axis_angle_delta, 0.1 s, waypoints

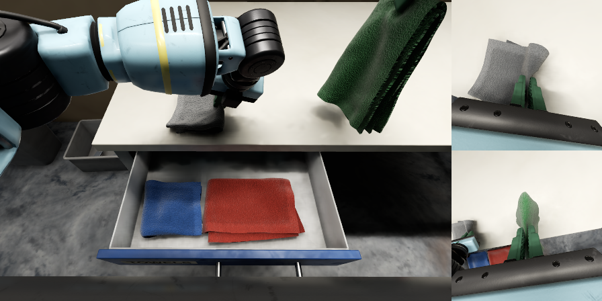R 580 -276 1063, 37 0 -93, 1 -100 0, 8. L 597 13 843, 37 29 -88, 4 -96 -29, 8. Base. Head 0 56. Camera 214 0 1201, 56 0 -83, 0 -100 0

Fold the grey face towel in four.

right position: 0.0 0.0 0.0; gripper: 0.4
left position: 0.0 -1.4 -0.8; rotation: 0.93 -0.36 -0.02 0.6; gripper: 0.0
base: 0.0 0.1 0.0
head: 1.0 0.5
